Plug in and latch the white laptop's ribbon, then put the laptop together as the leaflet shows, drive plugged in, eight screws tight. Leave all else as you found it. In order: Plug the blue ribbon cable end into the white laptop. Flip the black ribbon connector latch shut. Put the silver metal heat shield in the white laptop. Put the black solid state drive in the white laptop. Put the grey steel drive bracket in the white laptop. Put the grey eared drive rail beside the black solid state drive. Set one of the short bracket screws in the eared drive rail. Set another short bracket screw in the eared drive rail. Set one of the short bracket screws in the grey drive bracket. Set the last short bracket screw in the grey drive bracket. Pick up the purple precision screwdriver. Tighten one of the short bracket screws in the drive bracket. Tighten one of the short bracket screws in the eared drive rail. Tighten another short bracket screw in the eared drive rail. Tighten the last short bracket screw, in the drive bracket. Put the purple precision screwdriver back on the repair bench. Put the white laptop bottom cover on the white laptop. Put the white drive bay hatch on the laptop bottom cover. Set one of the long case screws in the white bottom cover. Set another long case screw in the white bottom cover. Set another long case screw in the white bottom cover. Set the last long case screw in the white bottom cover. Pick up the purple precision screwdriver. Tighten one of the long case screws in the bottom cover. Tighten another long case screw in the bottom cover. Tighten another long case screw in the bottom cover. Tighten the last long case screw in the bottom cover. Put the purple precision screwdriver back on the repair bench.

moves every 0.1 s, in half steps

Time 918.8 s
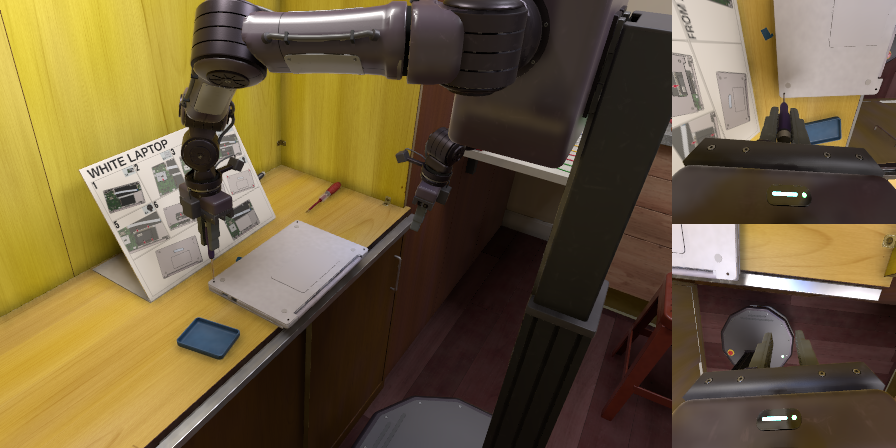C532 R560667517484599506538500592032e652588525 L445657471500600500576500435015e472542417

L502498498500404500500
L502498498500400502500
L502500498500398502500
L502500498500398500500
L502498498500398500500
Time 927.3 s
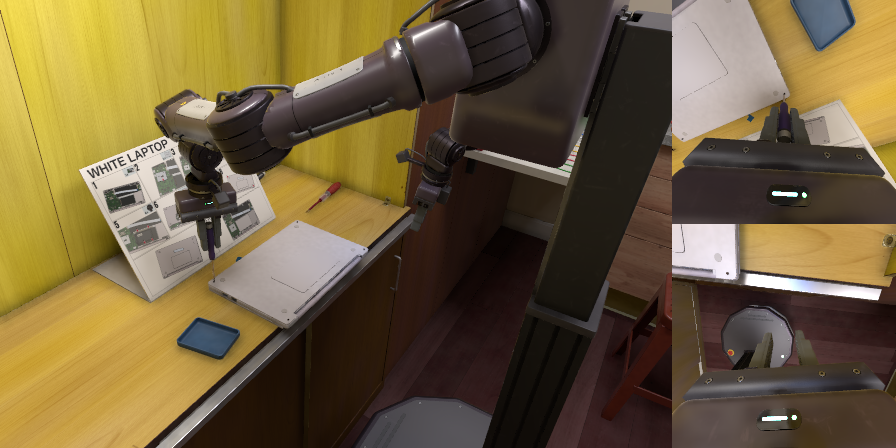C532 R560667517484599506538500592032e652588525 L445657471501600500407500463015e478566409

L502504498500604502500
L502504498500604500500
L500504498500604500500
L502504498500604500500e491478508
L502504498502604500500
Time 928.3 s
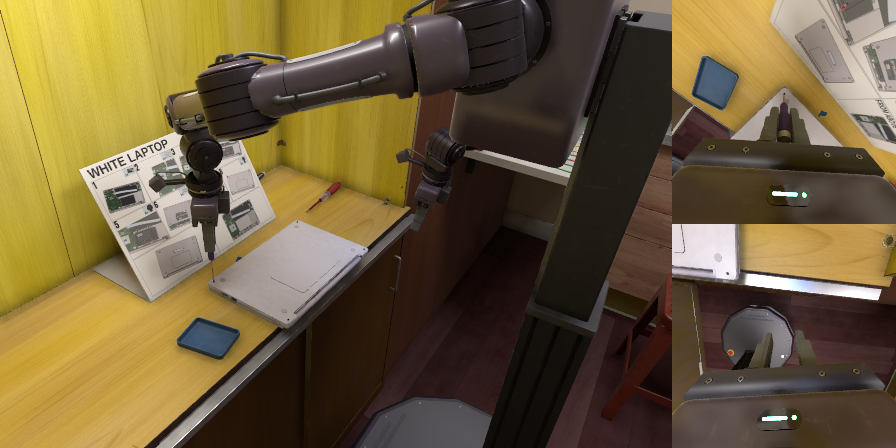C532 R560667517484598506538500592032e652588526 L445657470500600500496500600015e475556411

L502504500502604500500
L502504500500604500500e495476515
L502504500500604500500
L502504500502604500500
L502504500502604500500
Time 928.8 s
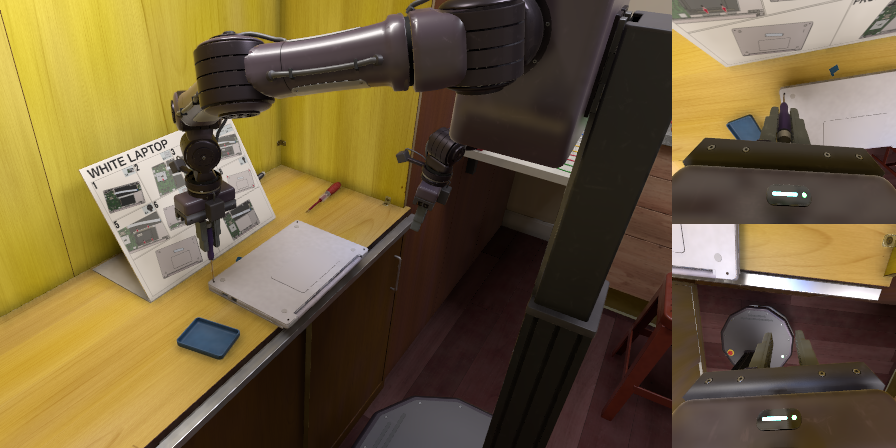C532 R560667517484599506538500592032e652588525 L445657471500600500579500561015e473550414

L502504500500604500500
L502504500500604500500
L503504497502604500500
L503504497502604500500
L503504497500604500500
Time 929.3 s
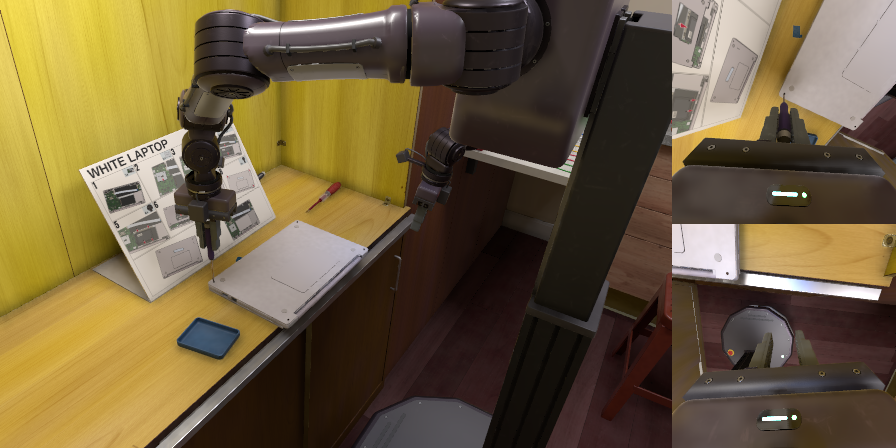C532 R560667517484599506538500592032e652588525 L445657471500600500595500470015e473544417

L502502500500598500500e501488516
L502498498500562500500
L502494498500516500500
L502494498500462500500
L502496498500420500500
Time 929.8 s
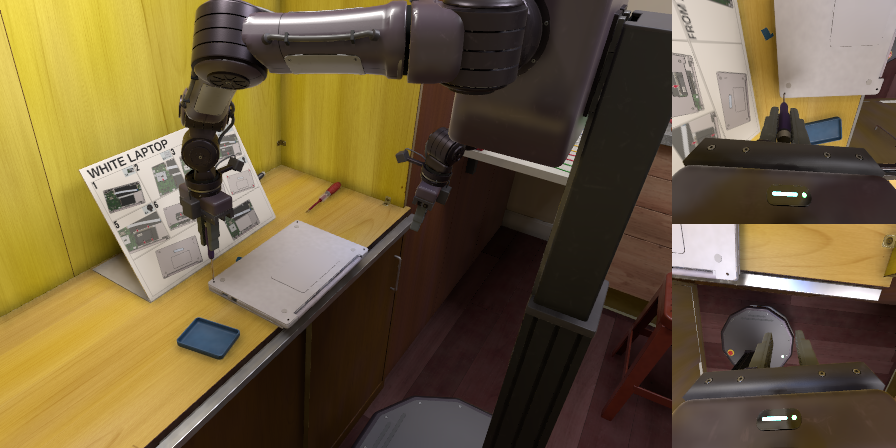C532 R560667517484599506538500592032e652588526 L445657471500600500581500441015e473542417

L501498496500404500500
L502498498500400500500
L502498498500400500500
L502500498500400500500
L502500498500398500500
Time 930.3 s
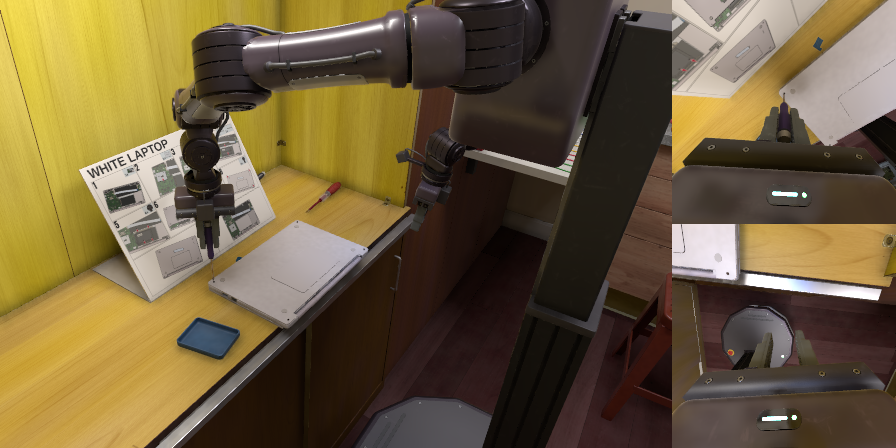C532 R560667517484599506538500592032e652587526 L445657471500600500598500521015e473549413

L503500497500398502500
L503498497500400502500
L502498498500400500500
L502498500500398500500
L502500500500398500500e504516501
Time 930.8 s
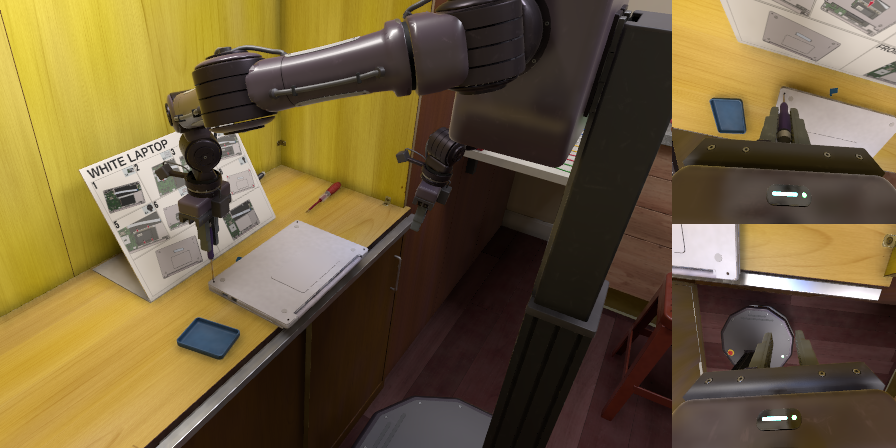C532 R560667517484599506538500592032e652588526 L445657470500600500530500595015e474555410

L502500500500400500500
L502498500500400500500
L504498499500400500500
L503500497500398500500e505514503
L502500500500398500500
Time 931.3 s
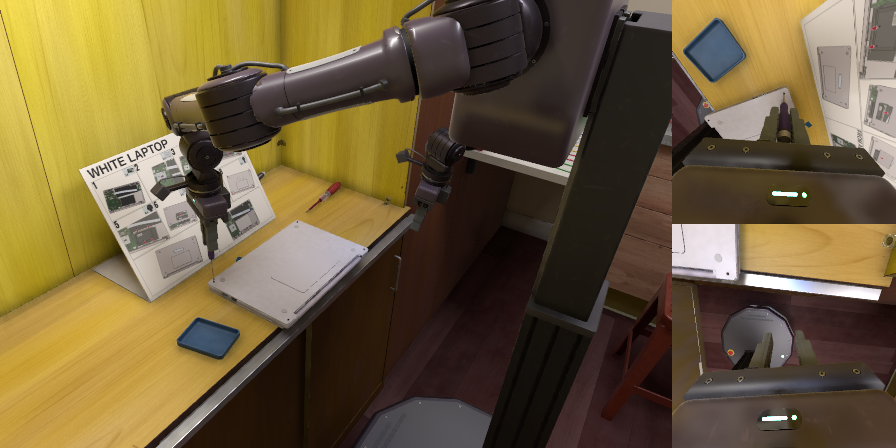C532 R560667517484599506538500592032e652588526 L445657470500600500439500579015e476559409

L502498500500400500500
L504498499500400500500
L502498500500400500500
L502500500500400500500
L502500500500398500500
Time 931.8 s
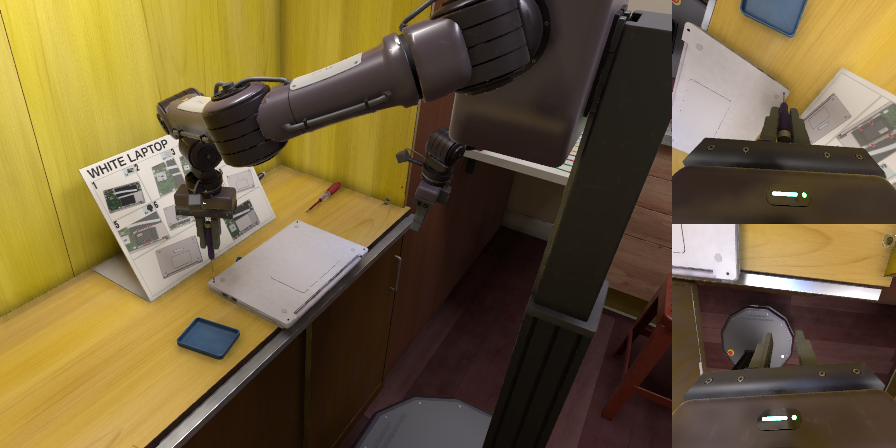C532 R560667517484599506538500592032e652588526 L445657471500600500400500496015e478564409

L502498500500398500500
L502498500500406500500
L502502498500442500500
L502506498500480500500
hold
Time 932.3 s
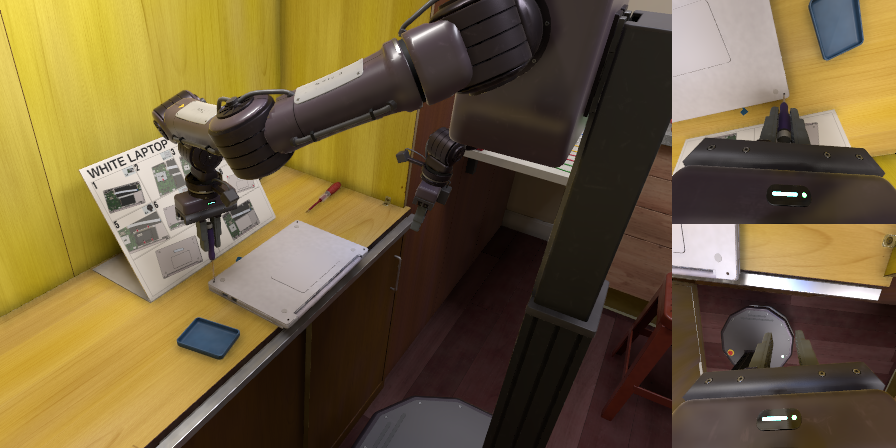C532 R560667517484599506538500592032e652588526 L445657471500600500423500437015e479568409

hold
hold
L502504500500542500500
L502504500500586502500
L502504498502602502500e490480500
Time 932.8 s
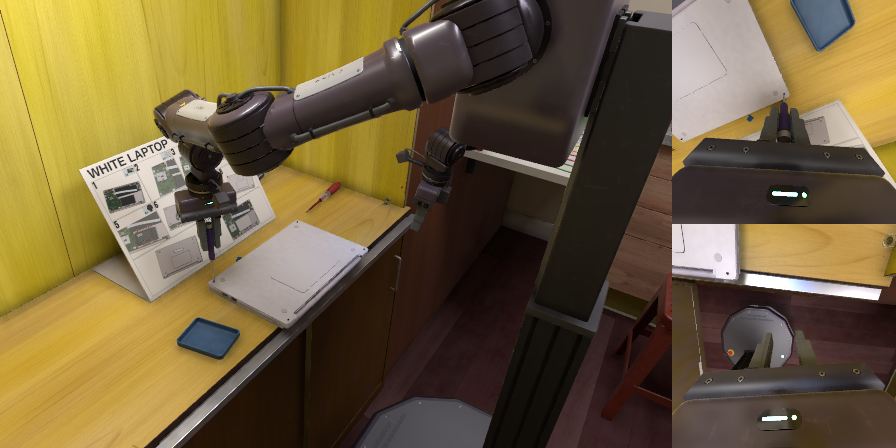C532 R560667517484599506538500592032e652588526 L445657471500600499407500463015e479567409

L502504498502604500500
L502504498500604500500
L502504500500604500500
L502504498500604500500
L502504498502604500500
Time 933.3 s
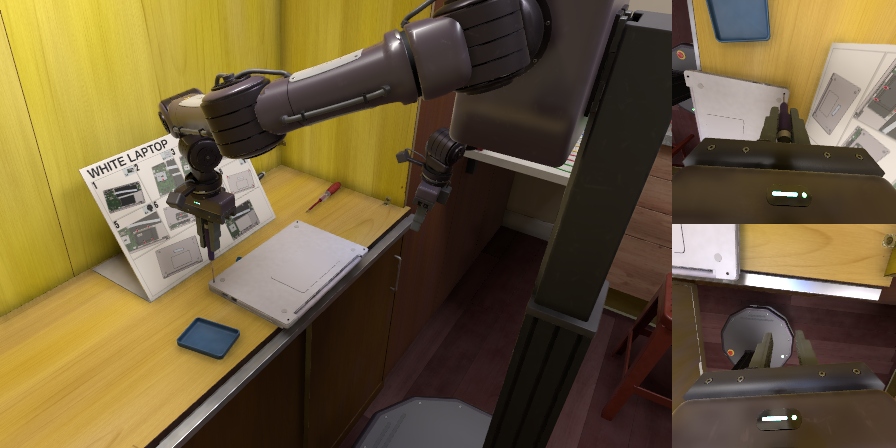C532 R560667517484599506538500592032e652588526 L445657470500600500411501546015e477561410

L502504498502604500500
L502504500500604500500
L502504500500604502500
L502504498502604500500e492478510
L502504498502604500500
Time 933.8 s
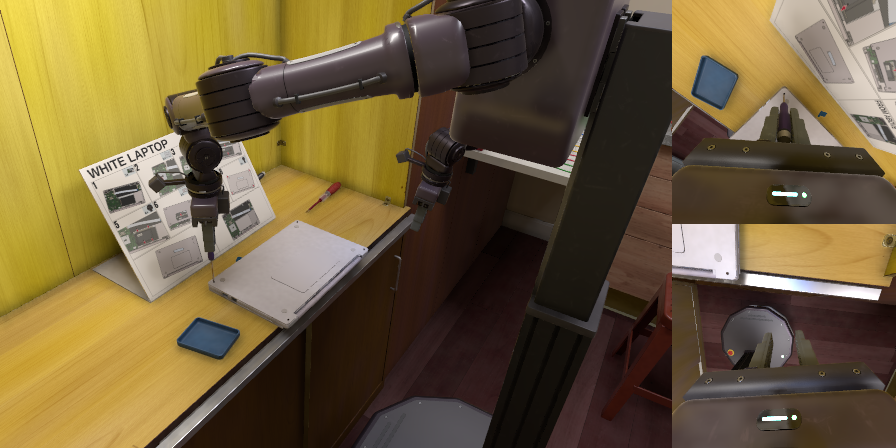C532 R560667517484598506538500592032e652588526 L445657470500600500486500599015e475556411

L502504498500604500500
L502504500500604500500
L502504498500604500500
L502504498502606500500
L502504498502606500500
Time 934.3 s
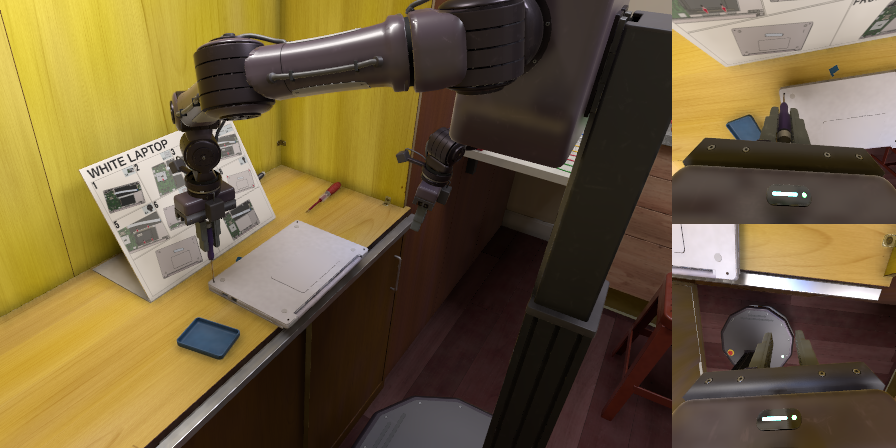C532 R560667517484599506538500592032e652588525 L445657471501600500579500561015e473550413

L502504500500604502500
L502504500500604502500e498474519
L502504498500604500500
L502504498500604500500
L502504498500604500500
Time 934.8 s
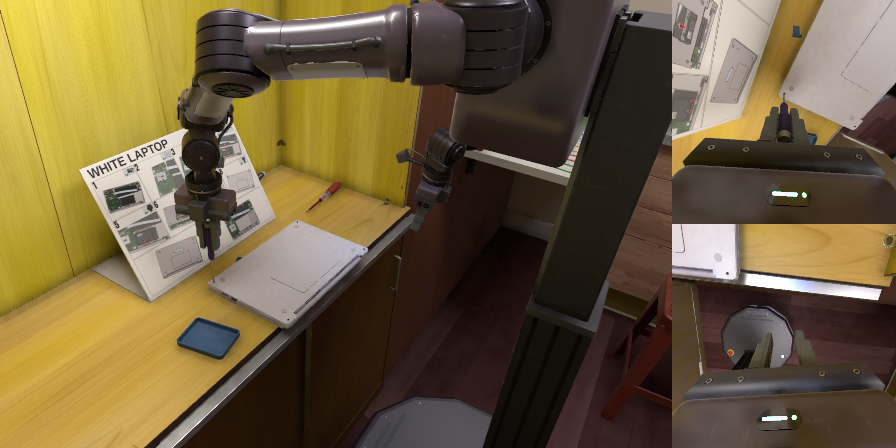C532 R560667517484599506538500592032e652588526 L445657471500600500595500470015e473543417

L502502498500598500500e502488510
L502498498500562500500
L502494498502516500500
L502494498502462500500
L502496498500420500500
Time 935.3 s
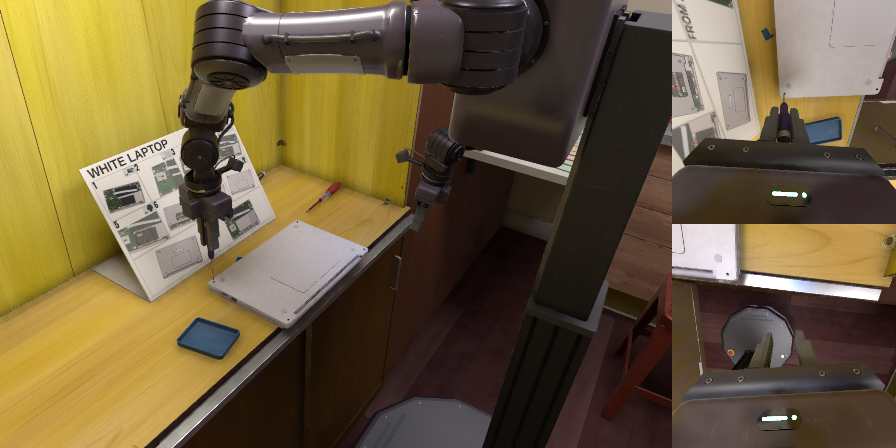C532 R560667517484599506538500592032e652588526 L445657471501600500581500441015e473542417

L501498496498402500500
L501498496500400500500
L502500498500400502500
L502500498500400500500
L502500498500398500500
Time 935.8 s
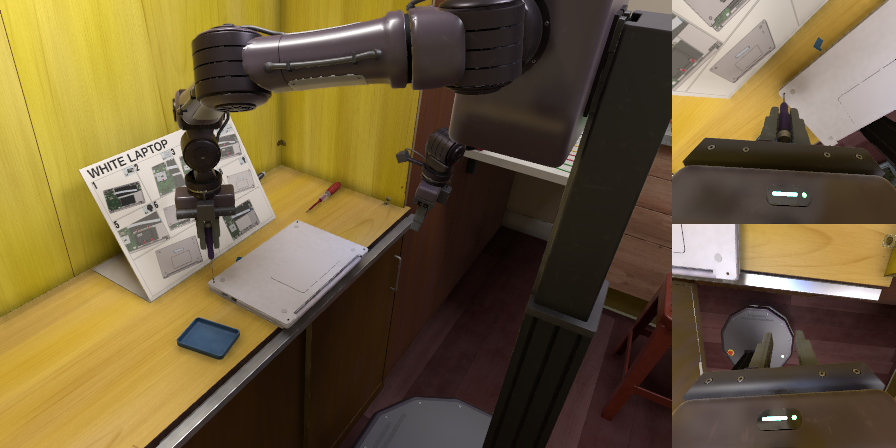C532 R560667517484599506538500592032e652588526 L445657471500600500595500530015e473549413

L502498500500398500500
L504498499500400500500
L503498497500400500500
L502500498500400500500
L502500498500400500500
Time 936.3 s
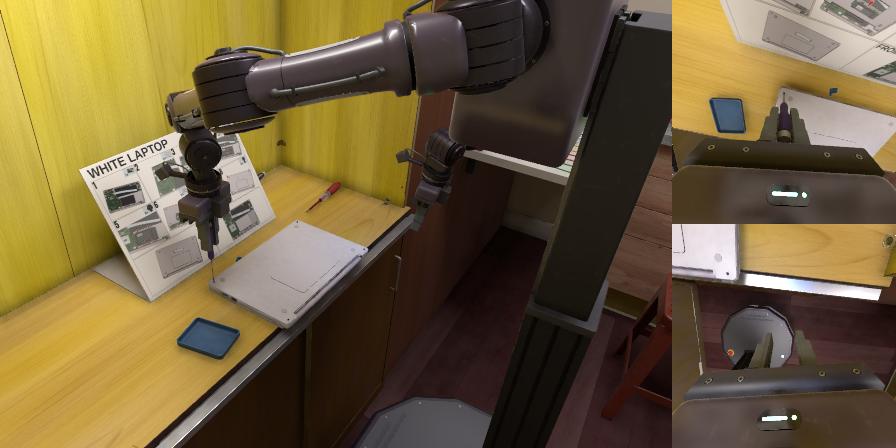C532 R560667517484599506538500592032e652588526 L445657470500600500539500592015e474555410

L504498499498398500500e505512503
L504498499498398500500
L502498500500400500500
L502500500500398500500
L502500500500398500500
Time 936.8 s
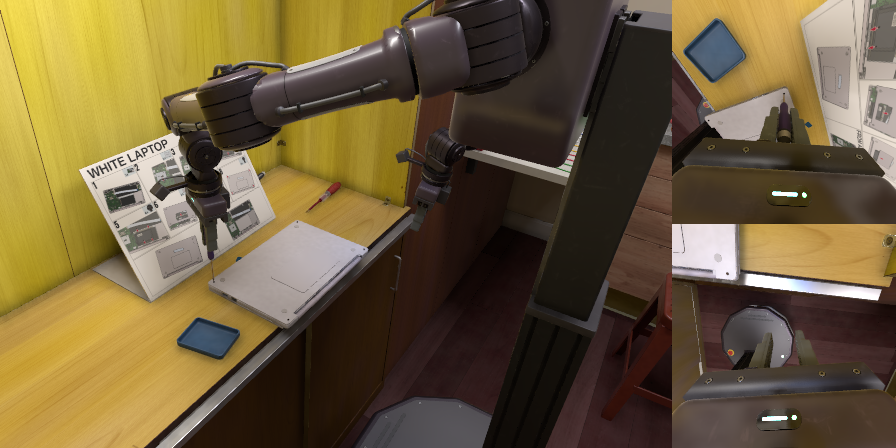C532 R560667517484599506538500592032e652588526 L445657470500600500447500585015e476560409

L504500499500400500500
L502498500500400500500
L502498500500398500500
L502498500500398500500e505512503
L503500497500400500500
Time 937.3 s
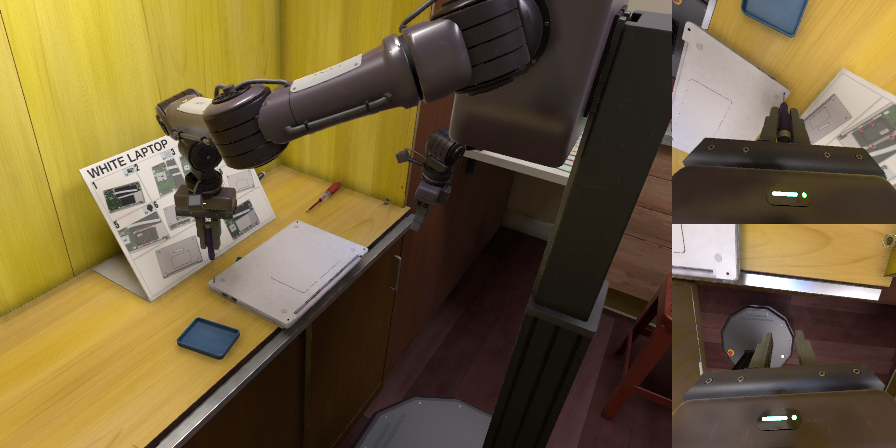C532 R560667517484599506538500592032e652588526 L445657471500600500400500496015e478565409

L502498500500400500500
L502500500500406500500
L502502500500440500500
L502506498
hold
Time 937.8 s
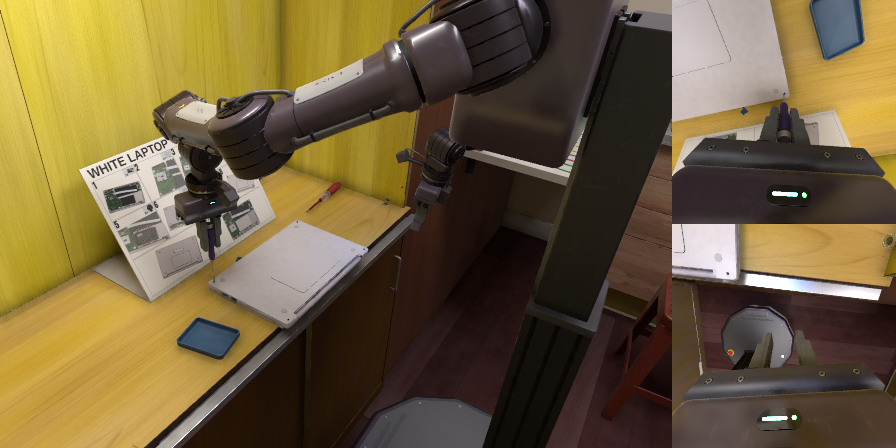C532 R560667517484599506538500592032e652588526 L445657471500600500423500437015e479568409

hold
hold
L502504498500544500500
L502504498500586502500
L502504498500602502500
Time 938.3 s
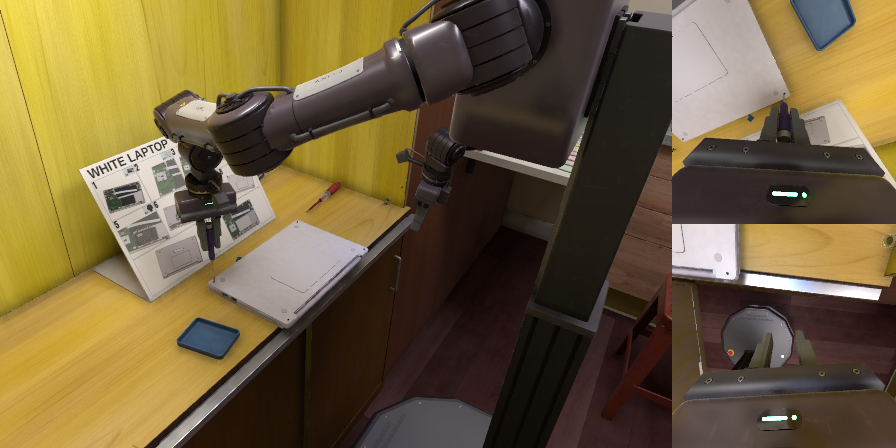C532 R560667517484599506538500592032e652588525 L445657471500600500407500463015e479567409

L502504498500604500500
L502504498500604500500
L502504498500604502500e491478506
L502504498500604502500
L500504498500604500500
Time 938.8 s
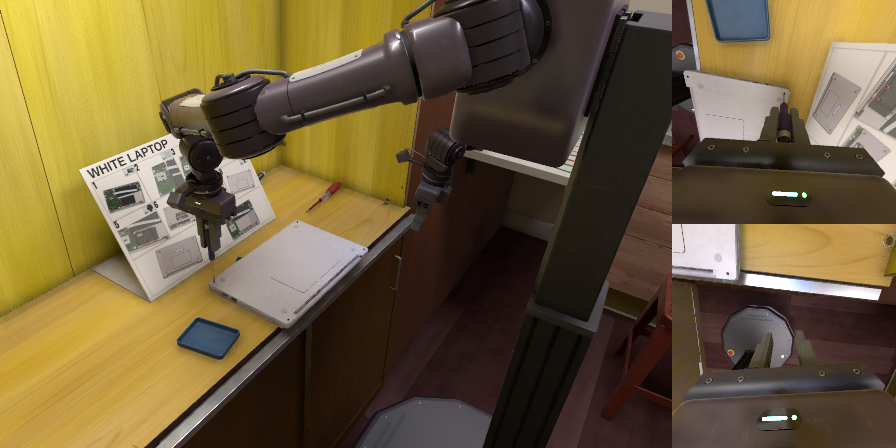C532 R560667517484598506538500592032e652588526 L445657470500600500416500554015e476561410

L500504498500604500500
L502504498502604500500
L502504498502604502500
L502504498500604502500
L500504500500604500500
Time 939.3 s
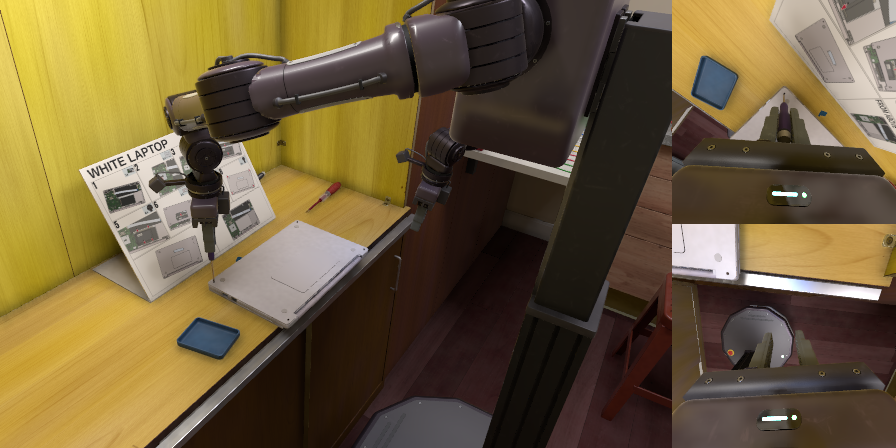C532 R560667517484598506538500592032e652588526 L445657470500600500496500600015e475556411

L500504500500604500500
L502504500502604500500e494476511
L502504500502604500500
L502504500502604500500
L502504500502604502500
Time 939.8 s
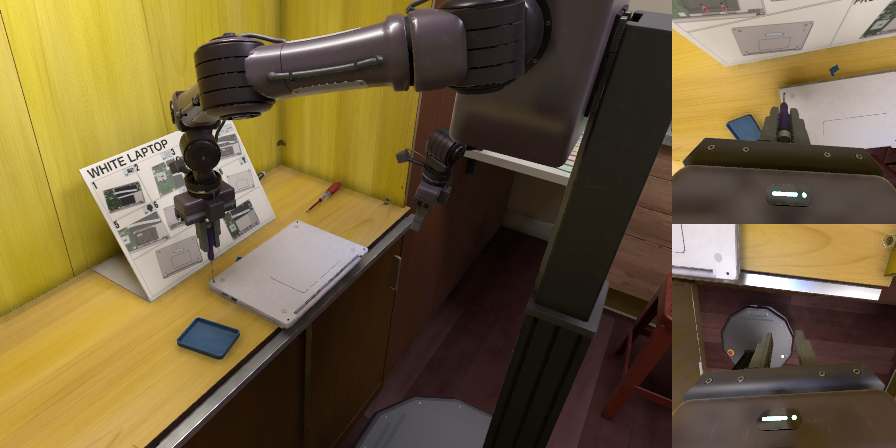C532 R560667517484599506538500592032e652588526 L445657470501600500579500561015e473550414

L502504500502606502500
L502504500500604500500
L502504500500604500500
L502504500500604500500
L502504500502604500500
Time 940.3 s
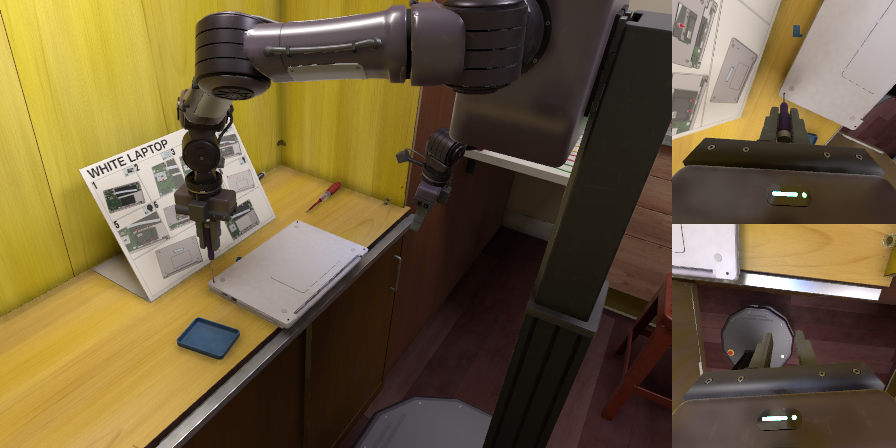C532 R560667517484599506538500592032e652588526 L445657471500600499595500470015e473544417

L502502500502598500500
L502498500502562500500
L502494498500516500500
L501494496500464500500
L502496498500422500500
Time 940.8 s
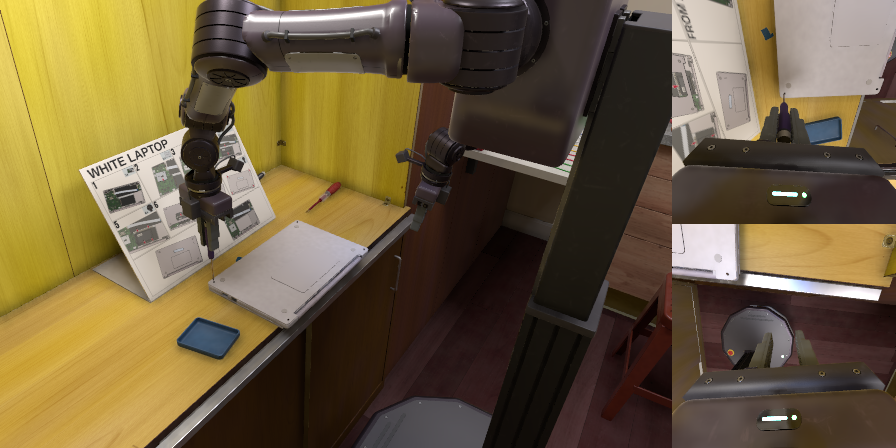C532 R560667517484599506538500592032e652588526 L445657471500600500580500441015e473541418

L503498495500402500500
L502498498500398502500e502518489
L502500498500400500500
L502500500500400500500
L502498498500398500500
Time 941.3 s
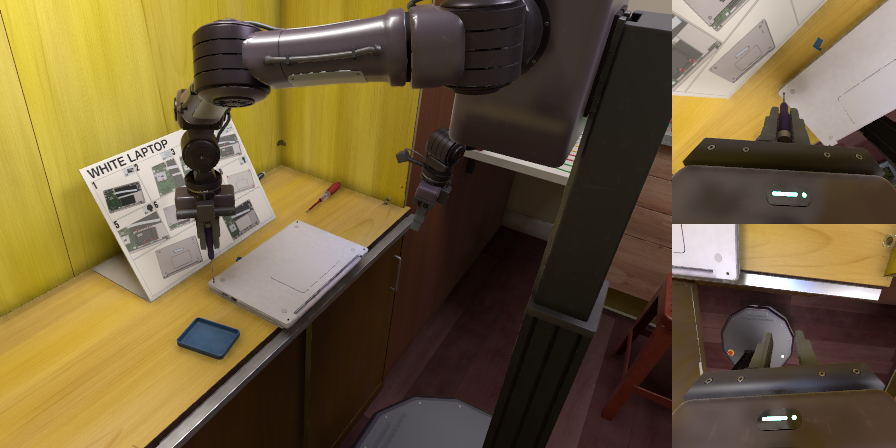C532 R560667517484599506538500592032e652588526 L445657471500600500595500530015e473547414

L502498498500398500500
L502500498500400500500
L502500500500400500500
L502498500500400500500
L503498497500400500500
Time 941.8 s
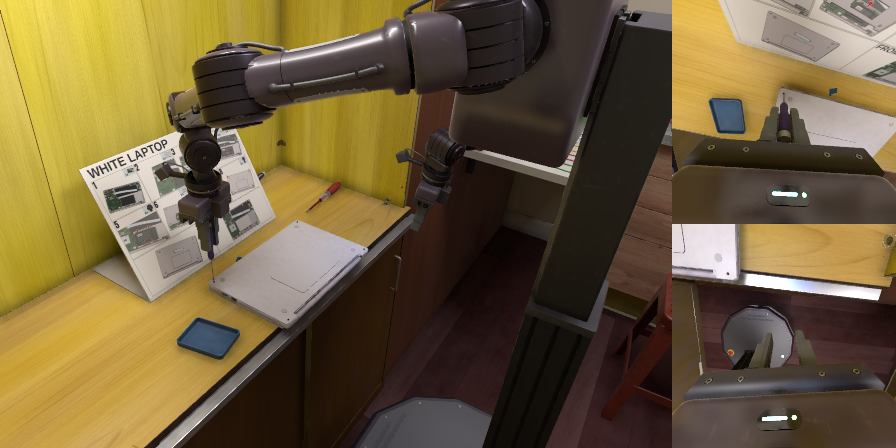C532 R560667517484599506538500592032e652588526 L445657471500600500530500595015e474554411

L503500497498398500500
L502500500500398500500
L502498502500400500500
L503498497500400500500
L504498499500398500500e504514501
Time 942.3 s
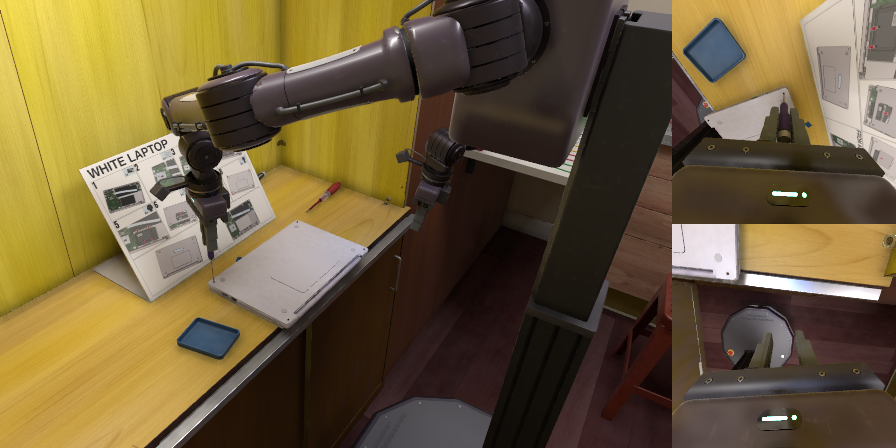C532 R560667517484599506538500592032e652588526 L445657470500600500439500579015e476560409

L502498500500398500500
L502498500500400500500
L502500500500400500500
L502500500500398500500
L502498500500398500500
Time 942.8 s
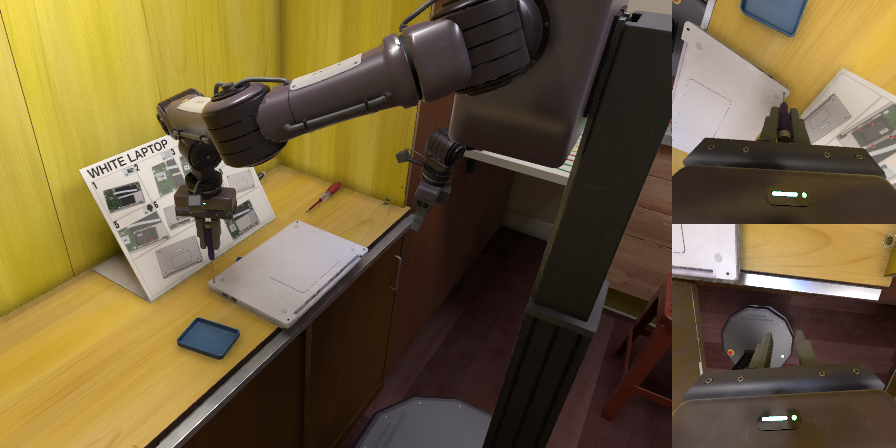C532 R560667517484599506538500592032e652588525 L445657471500600500400500496015e478564408

L502498500500400500500
L502500500500406500500
L502502500500442500500
L502506498500480500500
hold
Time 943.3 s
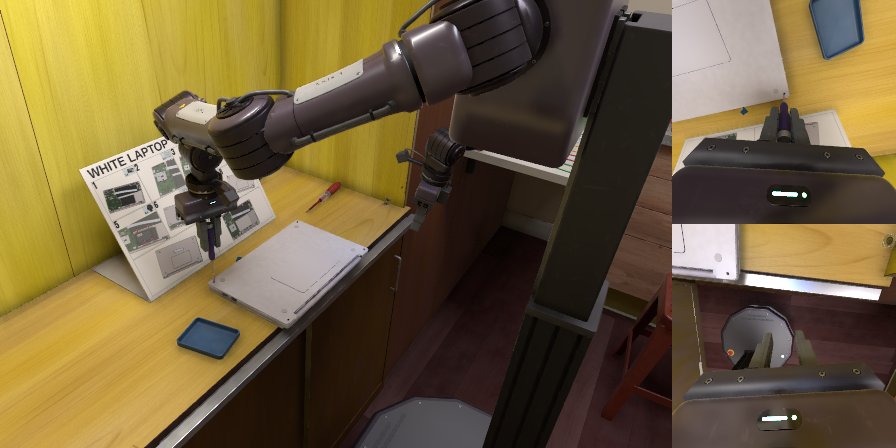C532 R560667517484599506538500592032e652588526 L445657471500600500423500437015e479568409

hold
hold
L502504498500544500500
L502504498500586500500e491482506
L502504498500602500500
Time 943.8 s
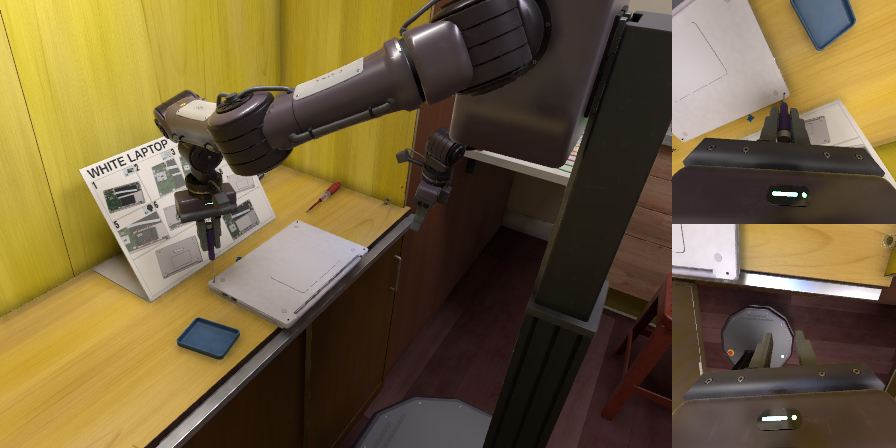C532 R560667517484599506538500592032e652588525 L445657471500600500407500463015e478566409

L502504498500602502500
L502504498500604502500
L502504498500604500500
L502504498500604500500
L502504498500604500500
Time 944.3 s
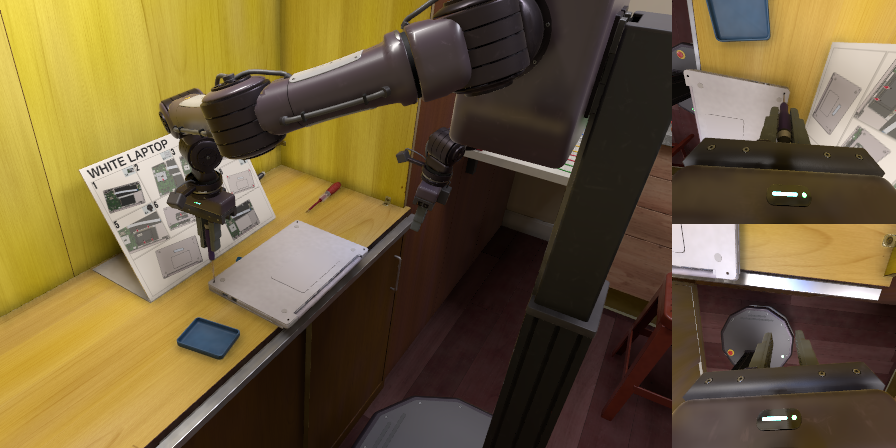C532 R560667517484599506538500592032e652588525 L445657471501600500416501554015e476562410

L502504498502604502500
L502504498502604502500e493478504
L500504498500604500500
L500504498500604500500
L500504498500604500500
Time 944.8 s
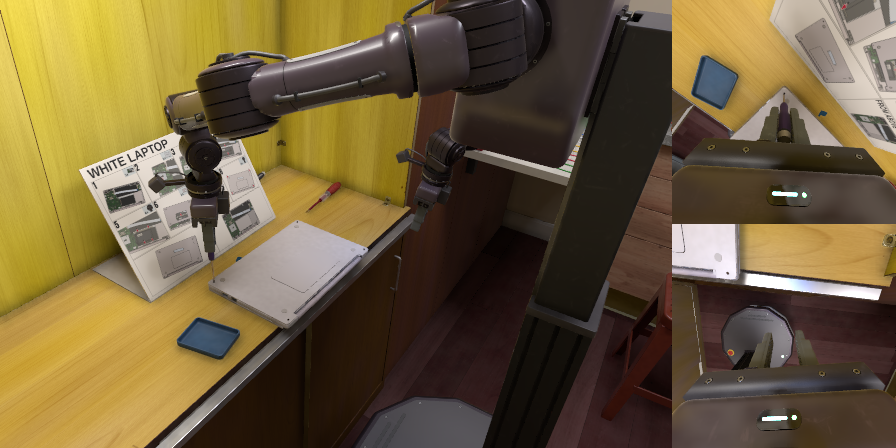C532 R560667517484598506538500592032e652588525 L445657470501600500496500600015e475556412

L500504498502604502500
L502504500502604502500
L502504500502604502500
L500504500500606500500e497474517
L500504500500606500500
